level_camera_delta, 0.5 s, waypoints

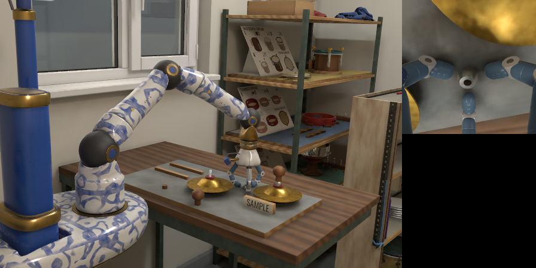R 177 554 1535, 0 100 0, -4 0 100, 42, tips 0 -28 133, 25 14 133, -25 14 133. Base. Camera 1433, 1 23 97, 100 -3 0

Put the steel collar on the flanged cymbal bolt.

R500500500500500500482t500507500i492495500m509495500
